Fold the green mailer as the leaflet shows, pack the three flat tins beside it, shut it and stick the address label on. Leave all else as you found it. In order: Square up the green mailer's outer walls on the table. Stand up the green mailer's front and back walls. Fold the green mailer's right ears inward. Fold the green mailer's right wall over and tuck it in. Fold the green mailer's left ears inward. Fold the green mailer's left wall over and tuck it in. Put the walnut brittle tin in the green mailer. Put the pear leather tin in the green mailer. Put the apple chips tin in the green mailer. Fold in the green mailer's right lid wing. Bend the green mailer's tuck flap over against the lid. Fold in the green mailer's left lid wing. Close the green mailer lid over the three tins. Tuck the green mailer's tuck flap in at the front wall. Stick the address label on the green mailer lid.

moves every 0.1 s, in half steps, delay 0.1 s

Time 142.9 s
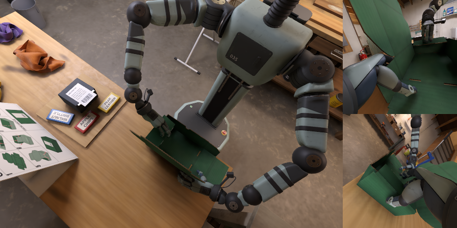C563 R506684322520595478577471443074t513505604i520591604m503593605r489566602e480606404 L539694276466567566593535512077t515504603i517419607m503411605r489410602e629633281

hold
Li502502500
Li502501500
hold
Li502500500
hold
Li501501500
Li501501500
hold
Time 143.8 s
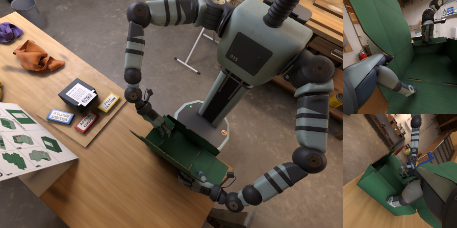C563 R506684322520595478577471443074t513505604i520591604m503593605r489566602e480606404 L539694276466567566593535512077t515503604i517418606m503411605r489410602e629633281

hold
hold
Li501502500
hold
Lt491502499i501503501
hold
Li501504501
hold
hold
Li501504501
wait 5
L502510506500504504500i502504501
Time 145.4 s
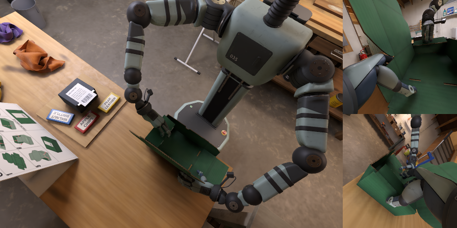C563 R506684322520595478577471443074t513505604i520591604m503593605r489566602e480606404 L539694276466567566593535512077t516504603i517419606m503411605r489410602e629633281

L502510508500508504500
L501510510498510502500
L501510510498512502500t490501499
hold
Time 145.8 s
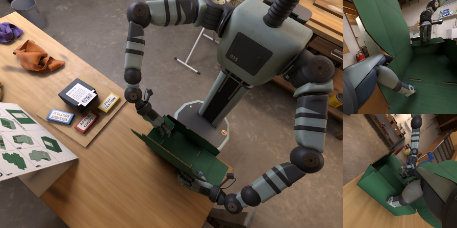C563 R506684322520595478577471443074t513505604i520591604m503593605r489566602e480606404 L539694277469567567593535508076t517504604i517419606m503411605r489410602e627633281

Li501503500
R502504504506502504500 Lt489502499
R502508504511502513500
R502512504515502517500e503486480 Li501502501
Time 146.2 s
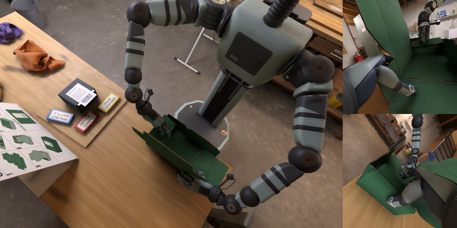C563 R506684322518596480577474442074t513505604i520591604m503593605r489567602e480606404 L539694277470567568593536506076t517503604i517419606m503411605r489410602e625634281

R502516504517504519500e505488478
Lt488502499i502503501
R500506502506500506500 Li502504501
R498500502502500502500 Li502503500
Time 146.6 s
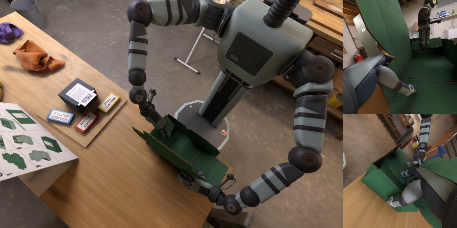C563 R506686323507599488578487439074t513505604i520591604m503593605r489568602e481603400 L539694277470567568593536506076t517503604i518419606m503411605r489410602e625634281

hold
hold
R500504500t499503500i498497501m500495500r500500499 Li501504501
R498508500498502502500t499506500i498494501m500491500 Li501505501
R496508500t499509500i498491501m500489500
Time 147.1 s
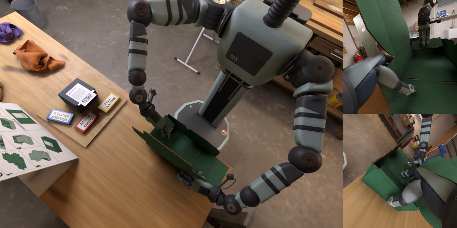C563 R506687323507599488578487439071t513506604i519589604m504591605r490569602e481603400 L539694277470567568593535506076t517503604i518418606m503411605r489410602e625633281

R496508500498502502500t500505500i499490500m500489500 Li501505501
R496508500498502502500t500504500i500492499m500489500r500500501 Li501505501
R496508500496502502500t500504500i500492499m500488500 Lt487502498
R496506500496502502500i500491500m500488500 Li501506501
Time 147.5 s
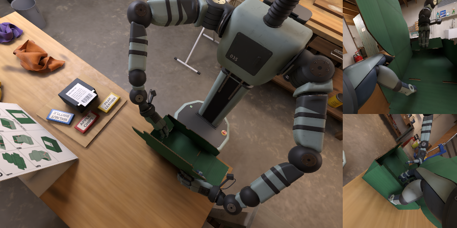C563 R505688323505599486578487438053t513513604i517577605m504579605r490570602e480604400 L539694277470567568593536506076t517503604i517419606m503411605r489410602e625633281

R496508502496502502500i500498500m500499500
R494508502496502502500i500497500m500499500
R496508502496500502500t500504499i500497500r500499500 Lt488502499
R498506502t500505499i500495500m500497500
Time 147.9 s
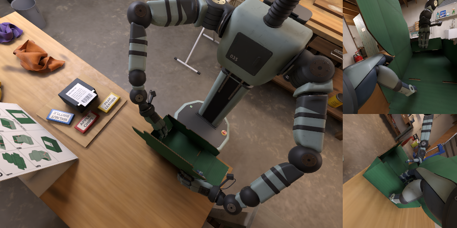C563 R504689322504598483577486438045t513516604i518573605m504573605r490570602e480605402 L539694277470567568593536506076t517503603i517419606m503411605r489410602e625634281

hold
R498502502t500504500i500494500m500497500
Rm500497500
hold
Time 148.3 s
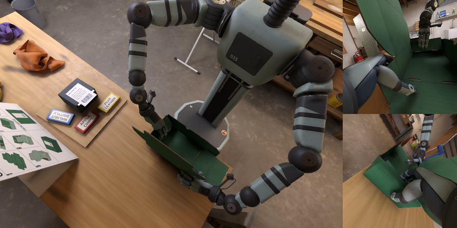C563 R504690322504598482577485438038t513521604i518572605m504572605r490570602e480605402 L539694277470567568593536506075t517503604i517420606m503411605r489410602e625634281

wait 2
R498506502 Lt487502498
R498510502498500504500
R498512502491500512500r500499500
R498514502487498519500
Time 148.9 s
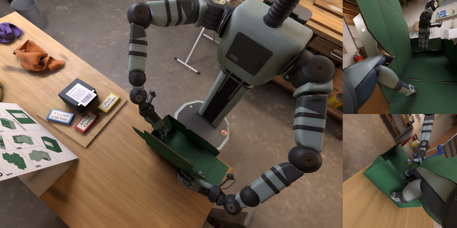C563 R504690322502598480578485439037t513521604i518571605m504571605r490570602e480606402 L539694277470567568593536506076t516503604i517420606m503411605r489410602e625634281

R500512500483496525500
R500512500480496531500r500499500 Lt488502499
R500512500478496533500
R500514500476496533500
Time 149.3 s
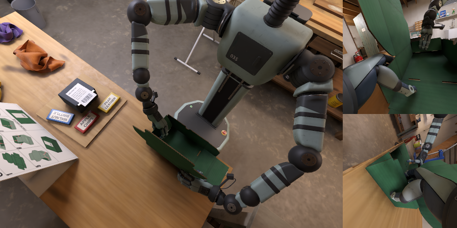C563 R504691322488594468581490442037t513521604i518571605m504570605r490569602e479605404 L539694277470567568593536506076t516503603i517420606m503411605r489410602e625634281

R500520500476496531500m500501500r500499500e497524514 Le494508504
R498524500477496529500
R496526502485498519500i500495501m500499500
R494528504t500504499r500499500
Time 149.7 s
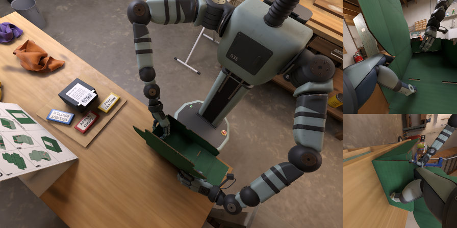C563 R504693321470581450584497446041t512519604i517574605m504571605r490568602e479609408 L539694277470567568593536506075t516503604i517420606m503411605r489410602e625634281

R494526504t501505499i500493500
R494528506t501506499m501495500r500498500 Li501506501
R492532508t501507499
R490538509t501509499i500493500
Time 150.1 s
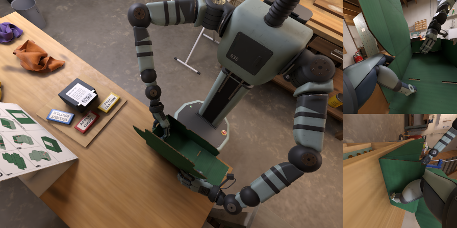C563 R504695320469580449584498446039t512519604i517569605m504573605r490567602e479611407 L539694277470567568593536506075t516503604i517420606m503411605r489410602e625634282

Rt502510498i500493500m500493499
Rt502512497i500492499r500498500
Rt503513497i500492499m500492499
Rt503514496i500491499r500497500 Lt490503498
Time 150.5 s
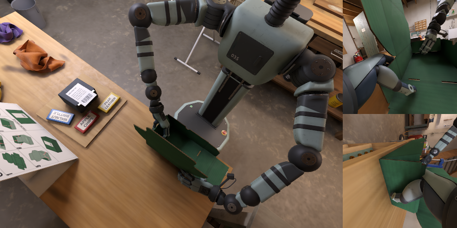C563 R504695321469581450584498445037t511520604i517568605m504572605r489567602e479610407 L539694277470567568593536506075t515502604i517420606m503411605r489410602e624634282

Li502505501
Rt503516496i500491499m500492499
L500510504
Rt503518495i500490499m500491499r501496499
R488524509
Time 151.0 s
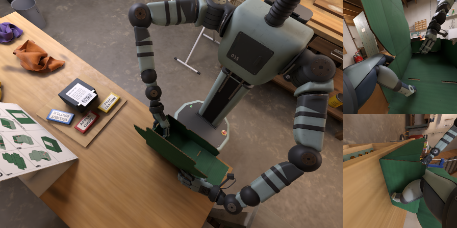C563 R504695321468581451584499445036t511521604i517566605m503571605r489566602e479610407 L539694277470567568593536506075t515502603i518419606m503411605r489410602e625634282

R486514509t504520494i500489499 Li501505501
R484502509 Lt490503499
R484492509t504522493i500488498m500490498
R488488507i499486498m500489498 Li500504501
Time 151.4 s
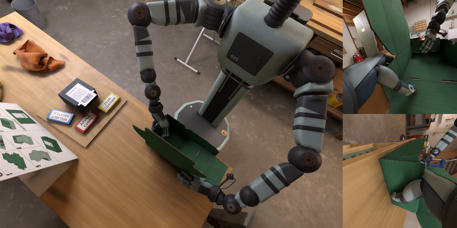C563 R502695321468581451584500445035t511522604i518567605m503572606r490566602e479609407 L539694277470567568593536506074t517501604i518419606m503411605r489410602e625634282

R490486505t503523492m500488498
R494490506t504524491i499485498
Rt504526491 Li501503500
Rt504527490i499484498 Lt488505498
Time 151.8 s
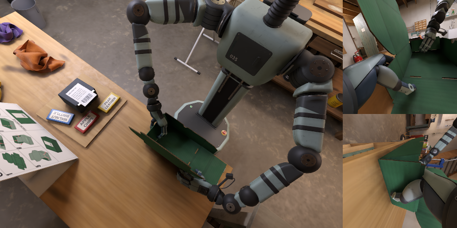C563 R501694322468581451584500445035t511521604i519566605m504572606r490566602e479608409 L538694278470567568593536506073t517500604i517418606m503411605r489410602e625634281

Li501502500
Rt504529489i498483497m500487498r500496500
Rt504529487i498482496m500486497
Rt504530487r500495500 Li501504501
Rt505531486i498481496r500495499
hold
Rt505533485i498481496m500486497r500494499 Li500505501
hold
Rt505534483i499479495m500485496
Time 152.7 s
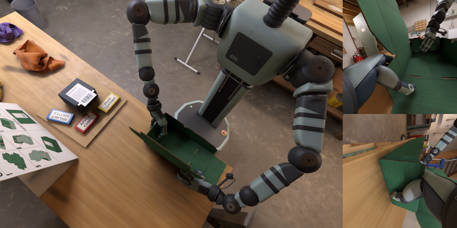C563 R501694322467581451584501445034t511522604i518566605m504571605r489565602e479608409 L539694278470567568593536506072t517499604i517418606m503411605r489410602e625634281

Rt506535483
Rt506536482i498478495m500484497
Lt488506499
hold
Li501505501
Lt487506498
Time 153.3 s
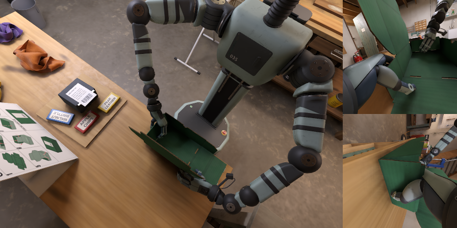C563 R501694322467581451584501445033t511522604i518565605m504571606r489565602e479608409 L539694278470567568593536506072t517499604i517419606m503411605r489410602e625634281

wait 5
Lt488506497i501504500
hold
Li502503501
Lt489506498i502504501
Lt492506499
Lt491506499i501505501
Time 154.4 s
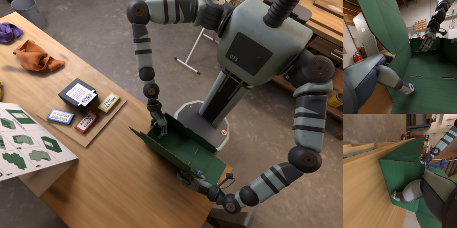C563 R501694322467581451584501445033t511522604i518565605m504571606r489565602e479608409 L539694278470567568593536506072t517499604i518418606m503411605r489410602e625634281

Lt491506499
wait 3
Li500504501
Lt490506498
hold
hold
Li500503500
hold
Li500502500
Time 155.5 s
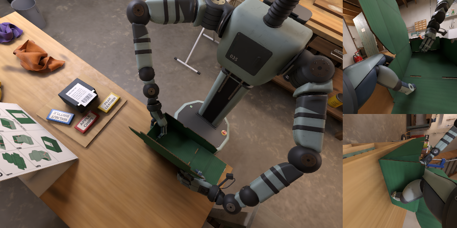C563 R501694322467581451584501445033t511522604i518565605m504571606r489565602e479608409 L539694277470567568593536506071t517499604i517419606m503411605r489410602e625634282

hold
hold
hold
hold
Lt490506499i501503501
hold
hold
Lt489506498i500504500
Lt489506498i500503500
hold
hold
hold
Li501503501
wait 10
Lt488506498
hold
Li501502500
hold
hold
hold
Li501503501
Rr501494499 Lt488506499
hold
Li501504501
hold
Lt488506498
hold
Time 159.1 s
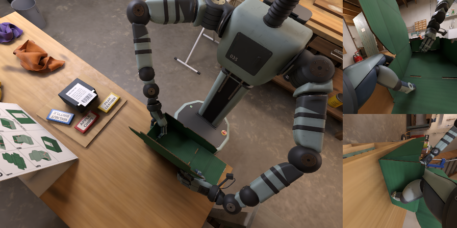C563 R501694322467581451584501445033t511522604i518565605m504571606r490565602e479608409 L539694277470567568593536506071t517499605i517419606m503411605r489410602e625634281

Rt505533485i498481495m500486497r501495499
R500494502498500494500t502516495i499491499m500494499r500498500 L504508502i501503500
R500494504503500488500t500499500i500500501m500500501r500501500 L504510502i501502500
R500494504505502484500i500501500m500501500
R500494506507506484500t501500500 Li501503501
R501490510513508481500t501500499i500498499m500500499r500501500 Li501504501
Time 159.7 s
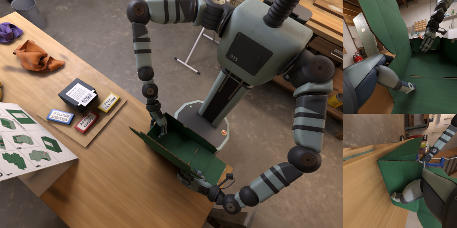C563 R501694323471584454583498445039t510520604i519569606m503573606r489566602e479607409 L539694277470567568593536506071t517498605i518419606m503411605r489410602e625634282

R505486516521510477500t501499500i500499500m500501500r500501500e498488504
R507484518525510477500t501494500i499502500m500504500r500504500 Li500503501
R507484520527510477500t501488500i499505500m500508499r501508500 L506510500
R507482520527508475500t501484501i498507500m500512499r501512500 Li500501500
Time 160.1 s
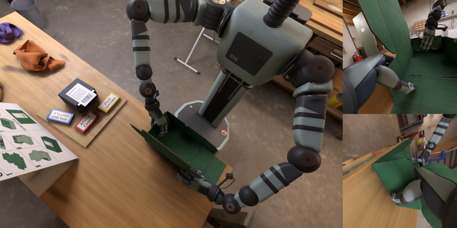C563 R502692326481593467579495439044t511518604i519574605m503576606r489570602e479605409 L539694278470567568593536506070t518498605i518421607m503411605r489410602e625634282

R507482518527510475500t501484501i498509500m500511500r501514499 Li500498499
R511486519527514481500t501488500i499510499m500508500r500509500 Li500497499
R515488521525520489500t501493500i499507499m500502500r499502500 Li500497499
R519490523520522493500m500499500r499497500 Li500497499
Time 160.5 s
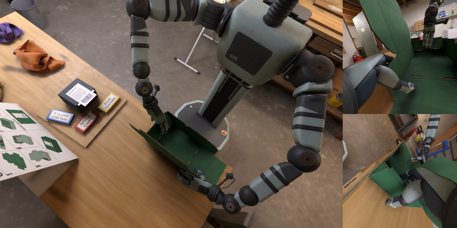C563 R505689331495599490572496430076t512500605i517587604m503589605r490585602e479600408 L539694278470567568593536505071t518498605i518419606m503411605r489410602e625634282

R519490521520524493500i501499501 Li500494499
R521492519518534493500i501495501r500496500 Li500494499
R523494513512546495500i501494501r501496501 Li500495499
R526496509508554496500i501495501m500499500r501495501e497508514
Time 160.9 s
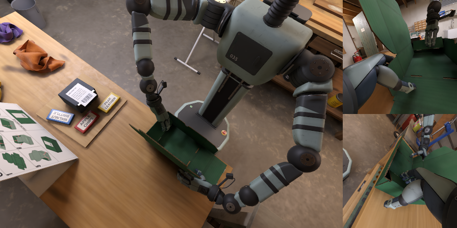C563 R508687335499600502558502418077t513497605i517587605m503588605r489584601e479599408 L539694278470567568593536505074t518498605i518413605m503411605r489410602e625634282

R528496507508558496500i500496500m500498500
R526496501508556496500m500497500
R522496495508554496500m500497500r500495501
R518498491506554496500m500497500
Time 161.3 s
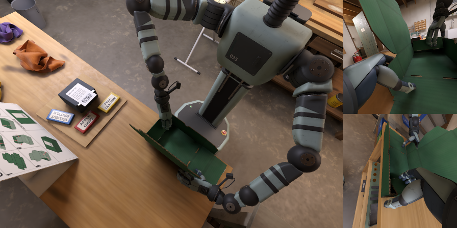C563 R514686337504600508521507403073t513497605i517581605m503586605r490583602e479599409 L539694278470567568593536505074t517498605i518411604m503411605r489410602e625634282

R517498489504552496500m500500499
R513498487504544496500m500497500r499498500
R506498490506534498500i500501500m500498500r499500500
R502498494504520500500m500497500e505502480
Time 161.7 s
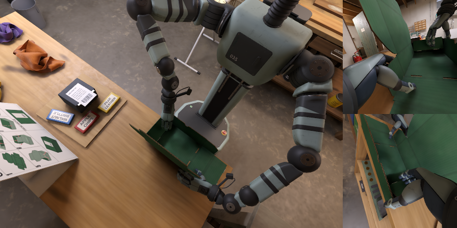C563 R517686334510599509486511402072t513497604i517580605m503584605r491581602e481598402 L539694278470567568593536505074t518498605i518411604m503411605r489410602e625634282

hold
Rm500499500r498500500
hold
hold
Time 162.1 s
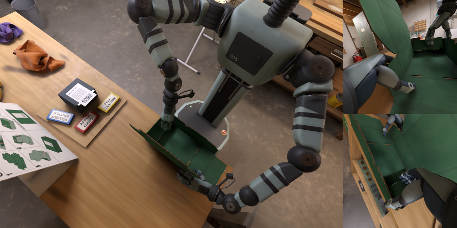C563 R518686334511599510478512403071t513497605i517581605m503581605r490581602e481598399 L539694278470567568593536505074t518497605i518411604m503411605r489410602e625634282

hold
Rr498500500
Rr497500500
Lt488507498
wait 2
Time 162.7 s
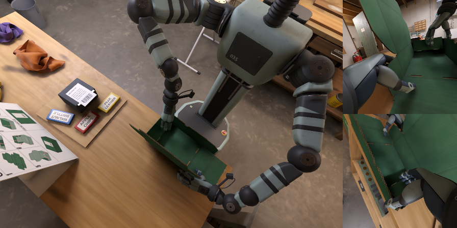C563 R518686334511599510478512403071t513497605i517581605m503581605r489582602e481598399 L539694278470567568593536505074t518497605i518411604m503411605r489410602e625634282

hold
hold
Rr498499501
hold
hold
hold
hold
Lt487507498
hold
Rr499499500
hold
hold
hold
Rr499499500
hold
hold
Rr498499500
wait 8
Rr499499500
hold
hold
hold
hold
hold
Lt486507498
hold
Rr498498500
hold
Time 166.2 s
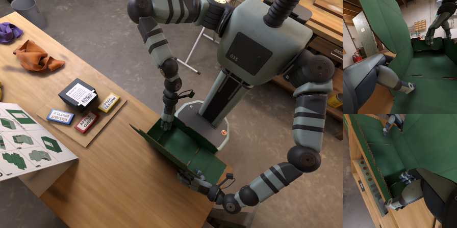C563 R518686334511599510478512403071t513497605i517581605m503581605r489581602e481598399 L539694278470567568593536505074t517498604i518411604m503411605r489410602e625634282

hold
hold
Rr499498501
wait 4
R504502496500506500500t500502500i500497500m500497500r500497500
R506502494498510500500t500506500i500494500m500494500r500494500 L504508500498502500500
R506502494498508500500t500509500i500491500m500491500r500491500 L504508500500504500500
Rt500502500i500490500m500489500r500489500 L502508500500506500500
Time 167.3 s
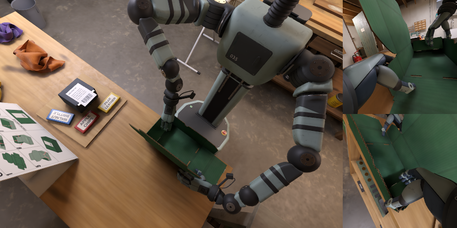C563 R518686333511599508474511404065t513500605i517577605m503577605r490579602e482598398 L539694278471567569593536504074t517498604i518411604m503411605r489410602e624634282

Rt500507500i500497500m500499500r500494500 L502508500498506502500
R502500498t501523499i500490500m500497500 L502508500498506502500
R504500498502502500500t503540493i500483499m500494499 L504508500498506502500
Rt503541489i500480497m500491498 L502508500498506500500
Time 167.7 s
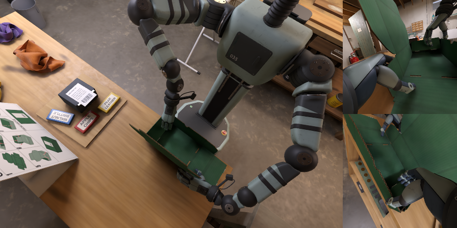C563 R519686333511599508473511404046t513511605i517568605m503571605r490573602e482598397 L539694278474566570593536501074t517498604i518411604m503411605r489410602e621634282

R502498496502500498500t503531489i500480495m500488498r499498500 L502508500498506500500
Rt502518492i500486496m500485498r499495500 L502508506500506502500i501500500
Rt501503499i500495499m500489499r500491500
Rt500497502i500499501m500494501r500489500 L504510506498504502500i503501501
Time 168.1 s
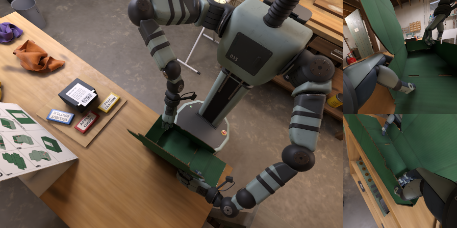C563 R519686332512599510473513405003t514537599i517550603m503556603r490571602e482598396 L539694278476566571593536498075t516498604i516410604m503411605r489410602e620634282

Rt499494503i500501501m500500502r500489500 L504510506
Rt499493503m500500502r500490501
Rt499494502i500501501r500487500 Li504502501
Rr500488500
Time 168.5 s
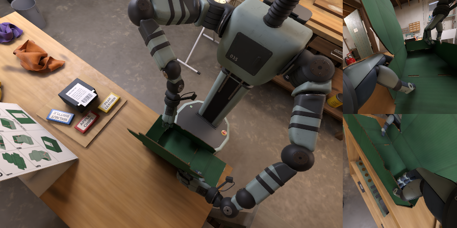C563 R519686332512599509473512405008t513531602i517551604m503553605r490560602e482598396 L539694278477567571593536497075t517497604i516410604m503411605r489410602e619634282

Rm500499500
Li504503501
Rt500499500
Ri500501500 Li504503501
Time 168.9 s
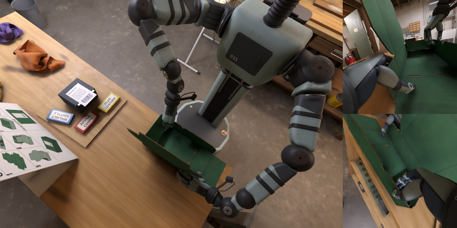C563 R519686332512599509473512405012t513527604i517551605m503552605r490549603e482598396 L539694278477567571593535498075t517497605i516410604m503411605r489410602e619634282

Li505503501
Li505504502
hold
hold
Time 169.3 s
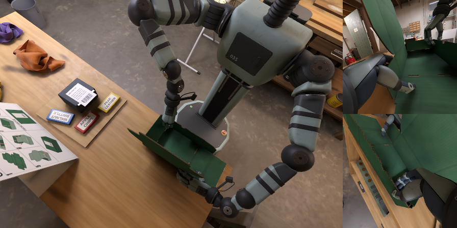C563 R519686332512599509473512405014t513526604i517552605m503552605r490549602e482598396 L539694278477567571594535498075t517497605i518410604m503411605r489410602e619634282

hold
Rt500500501
hold
Li502503501
Rt500487500i500514500m500515500r500519500
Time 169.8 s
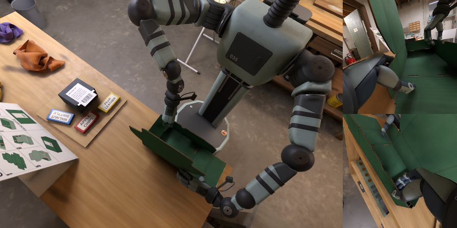C563 R519686332512599509473512405014t513525604i517552605m503552605r490549602e482598396 L539694278477567571593535497074t517498604i519411604m503411605r489410602e619634282

hold
Rt500497500i500505501m500505501r500509500
Ri500496500m500496500 Li502503501
Rt500502500i500498500m500497500r499499499
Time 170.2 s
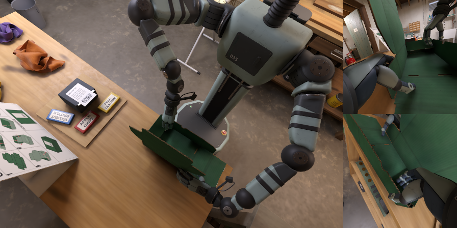C563 R519686332512599509473512405034t513517605i518563605m503563606r490563602e482598396 L539694278477567571593535497074t517498604i519411604m503411605r489410602e619634282

R502500502t500495500i500504500m500504500r499504499 Li501503501
Rt500492500i500508500m500507500r499508499
Rm500506500r499508500
Rr499507500
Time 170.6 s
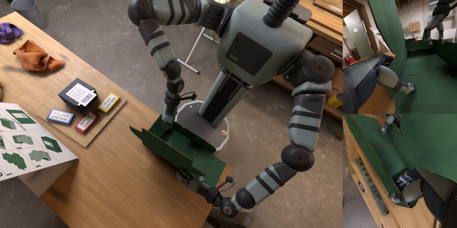C563 R519686332512599509473512405039t513514605i518565605m503565606r489566601e482598396 L539694278477567571593535497074t517498604i518411604m503411605r489410602e619634282

hold
Rr500503501
hold
Rr500501501 Li501503500
Rr500499501
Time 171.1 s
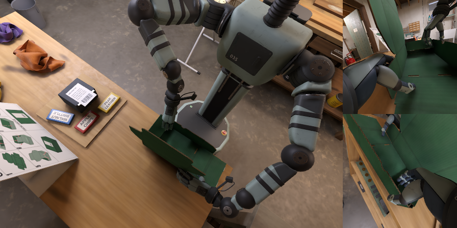C563 R519686332512599509473512405043t513512605i518567605m503567605r489571602e482598396 L539694278477567571593536497074t517498604i518411604m503411605r489410602e619634282

hold
Rr500498500 Li501504501
R498500500 Li501506502
R492500494500496502500r500498500 Li501508502
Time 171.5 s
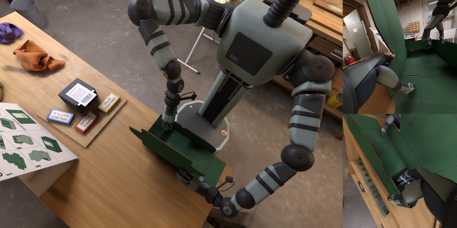C563 R519686332512599509473512405043t513511605i518567605m503567605r490570602e482598396 L539694278477567571593535497074t517498604i517411604m503411605r489410602e619634282

R490500494498494502500r500498500 Li501509503
R494500496 Li502511503
Rr500499500 Li502512503
Li502512503
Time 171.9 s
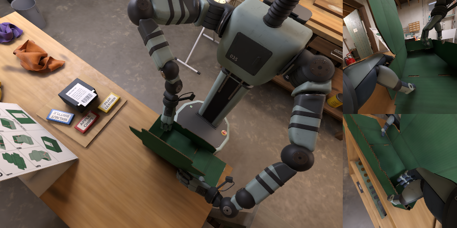C563 R518686331511599509476511404043t513511605i518567605m503567605r490567602e482598397 L538694278477567571593536497074t517499604i518414605m503411605r489410602e619634282

Rr499500500 L502500502500500500500
Li501511502
Lt489505498
L506504502
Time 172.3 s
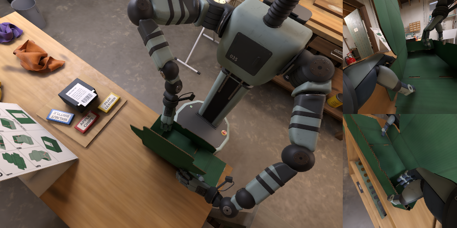C563 R518686331511599509476511404043t513511605i518567605m503567605r490567602e482598397 L538694278477567571594535498075t513501604i518417606m503411605r489410602e619633282

L506504502t491503498i501510502
Rr499501500
R500498498500498500500 Lt492503499
R496498496500496500500 Li501508501
R488498491498494500500 Li501507501
R488500491498494500500 Lt493503499
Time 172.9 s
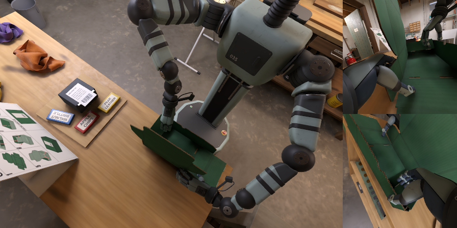C563 R516685330511599508478511403043t513511605i518567605m503567605r489567602e482598398 L538693278476567571594535498075t513502604i518419606m503411605r489410602e619633282

R492500496498496500500 Li501507501
R498500498t499501500
hold
Rt498502500 Li501508501
Rt498503499r500501500 Li501508502
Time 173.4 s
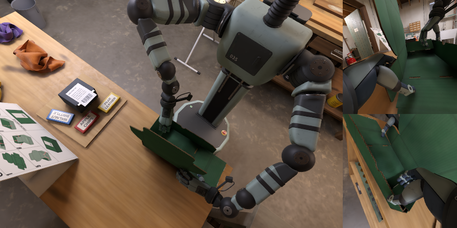C563 R516685329511599508480510402045t513510605i518567605m503567605r489567602e482598398 L538693278476567571594535498075t513502604i517419606m503411605r489410602e619633282

Lt493503499
hold
Rt498503500r500501500 Li501505500
Li501504500
Li501503500
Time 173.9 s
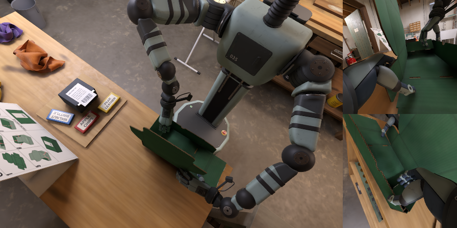C563 R516685329511599508480510403044t513511604i518567605m503567605r489568602e482598398 L538693278476567571593536498075t513502604i517419606m503411605r489410602e620633282

hold
R498500500500498500500t499503500 Lt494503498
R494502500 L504508504
R490504499502498500500
